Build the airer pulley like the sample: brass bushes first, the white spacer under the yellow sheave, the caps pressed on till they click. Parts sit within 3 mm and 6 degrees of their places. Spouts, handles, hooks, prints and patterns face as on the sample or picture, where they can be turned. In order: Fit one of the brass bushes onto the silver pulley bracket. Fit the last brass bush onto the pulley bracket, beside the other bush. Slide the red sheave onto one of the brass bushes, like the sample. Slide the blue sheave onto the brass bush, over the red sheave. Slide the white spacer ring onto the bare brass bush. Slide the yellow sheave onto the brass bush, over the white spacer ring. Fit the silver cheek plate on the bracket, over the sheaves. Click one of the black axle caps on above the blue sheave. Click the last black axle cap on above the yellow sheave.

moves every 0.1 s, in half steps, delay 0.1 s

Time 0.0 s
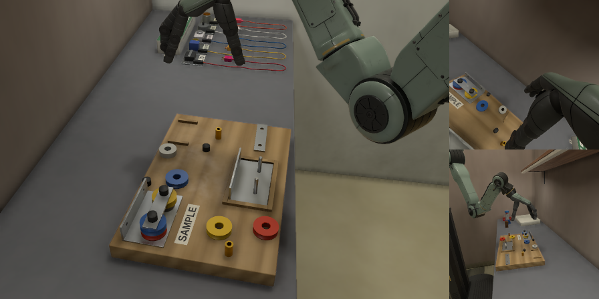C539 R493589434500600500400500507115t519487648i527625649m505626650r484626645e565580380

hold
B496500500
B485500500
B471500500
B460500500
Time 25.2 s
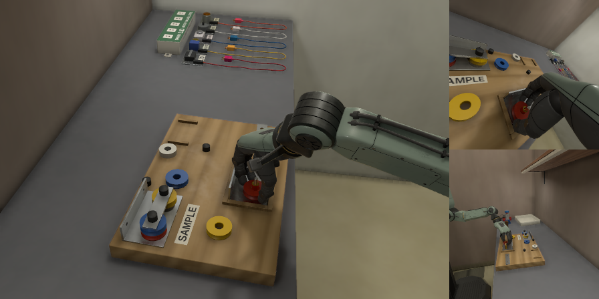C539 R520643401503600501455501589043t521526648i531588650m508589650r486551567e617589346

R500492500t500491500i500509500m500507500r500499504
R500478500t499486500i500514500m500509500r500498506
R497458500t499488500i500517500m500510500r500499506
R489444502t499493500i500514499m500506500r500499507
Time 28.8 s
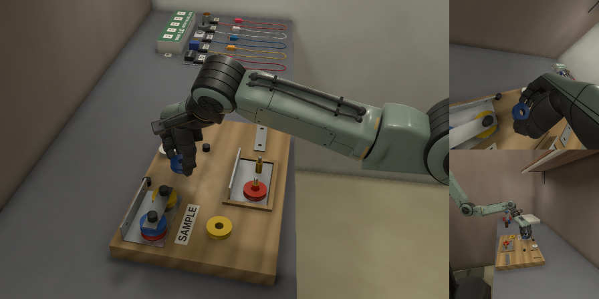C539 R484632409500600500455500589040t520525648i531584650m508585650r486550571e582580357

R592454482
R601470479
R602482478r500501498
R591492480
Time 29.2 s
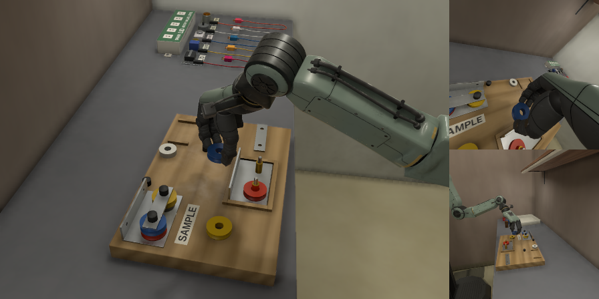C539 R504623405499600500455500589040t520525648i530584650m508585650r486551568e598586352

R575496483
R553500489
R533502493
R516502497
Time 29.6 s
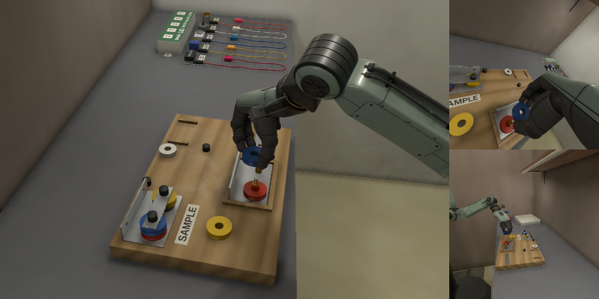C539 R519622402500600500455500589040t520525648i530584650m508585650r486551567e613589347

hold
hold
R500524500
R499546498499500498500
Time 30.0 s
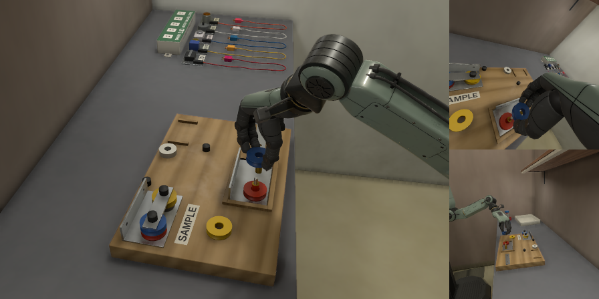C539 R520622402500600500455500589040t520525648i530584650m508585650r486551567e614589347

R499556498
R500552500
R500540500
R500526500500500500500
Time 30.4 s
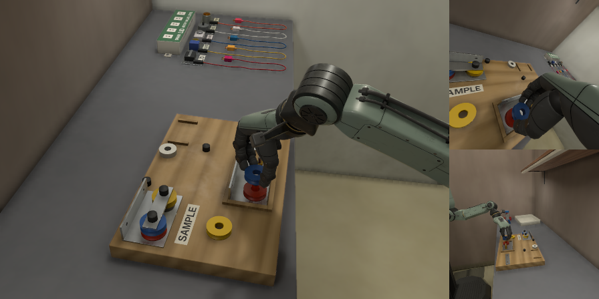C539 R520634401501600499455501589040t520525648i530584650m508585650r486551567e616589346

R500516500
R500508500
R500506500
R500506500
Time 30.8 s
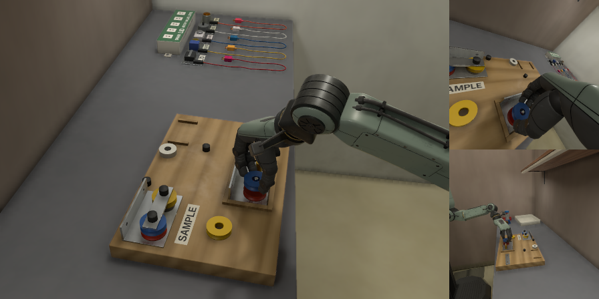C539 R520637401501600499455501589040t520525648i530584650m508585650r486551567e616589346

hold
hold
hold
R500508500t500505499i500498499m500497499
R500516500t500501500i500499500m500499500
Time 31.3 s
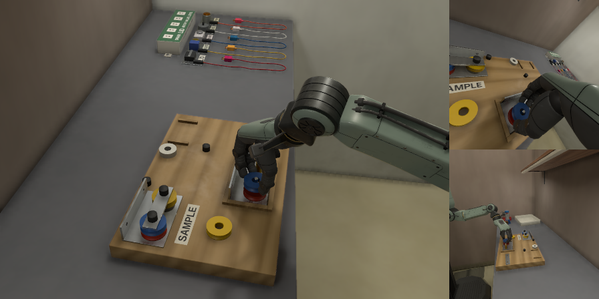C539 R520638401501600499455501589040t520525648i530584650m508585650r486551567e617589346

R502512499t500499500i500501500m500501500
R500506500m500501500
Rt500499500i500501500m500501500
R500496500i500502500m500501500
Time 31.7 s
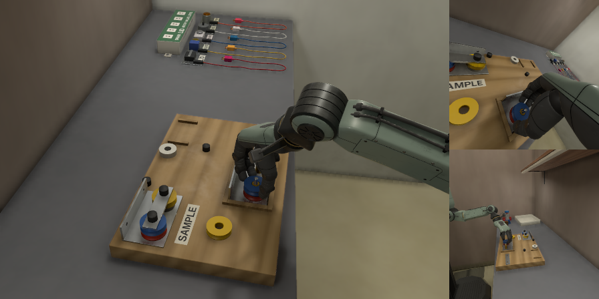C539 R520641401501600499455501589043t519523649i531585650m508586650r486551567e617589346

R500486500t500495500i500505500m500505500r500500501
R498478501t500492500i500510500m500509500r500498506
R492464507500496500500t500492500i500511500m500510500r500497508
R479456515500490500500t500496500r500497508
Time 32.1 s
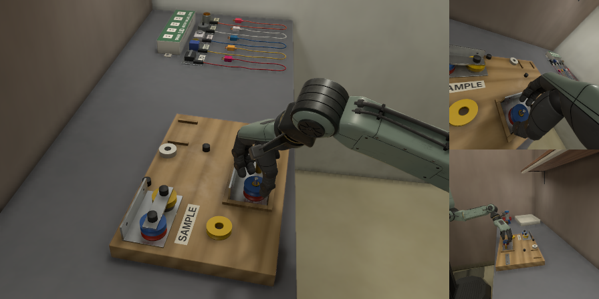C539 R520638401501600499455501589053t519519649i531590650m508591650r486551569e616589346

R451468534500484500500r500499506
R425484551500480500500r500500504
R413496559500480500500r500500503
R412500560501480502500r500500502
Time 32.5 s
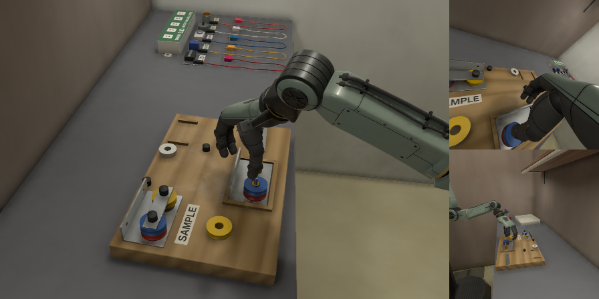C539 R510631408501600499445501584064t519515649i531598650m508598650r486548578e606588351

R413498559501480502500
R413498559501480502500
R413500559500480503500
R416504559500480503500
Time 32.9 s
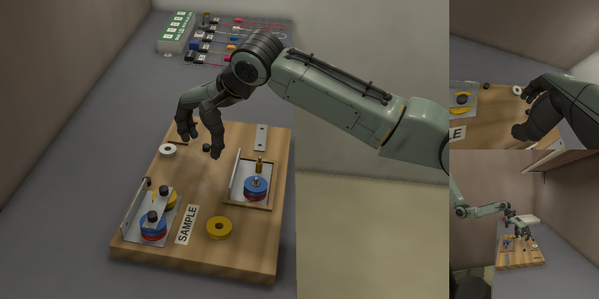C539 R490631422502600500433501574064t519515649i531598650m508598650r486548580e588582362

R428510551503480503500
R444518540503482503500
R469522522500486503500
R487520509500490503500
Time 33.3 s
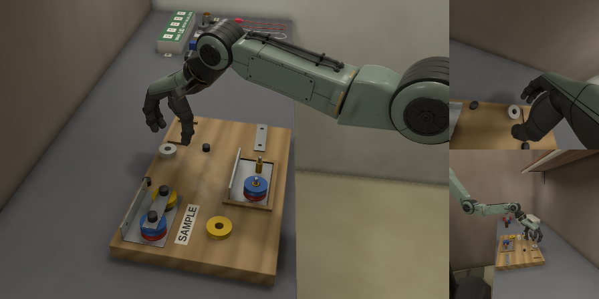C539 R474633433501600500423501563064t519515649i531598650m508598650r486548580e574573373

R496514501501494502500
R499506498
hold
hold
